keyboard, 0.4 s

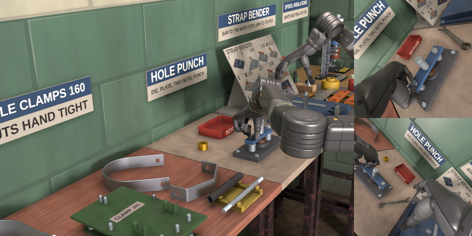R 407 400 1518, 0 100 0, -92 0 38, 96, tips 15 -12 123, 21 106 124, 4 106 125, -13 107 122, -28 104 102. L 221 548 1342, 0 100 0, 42 0 -91, 5, tips 17 -32 106, 19 -59 107, 7 -43 71, -9 -40 63, -20 -39 57. Base. Camera 606, -1 33 95, 100 4 0

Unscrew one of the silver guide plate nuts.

L> d2 f1 s2 q44 x5 thumb 0 -2 -1 index 0 2 0 middle 0 0 -4 ring 0 0 -4 little -1 -1 -3
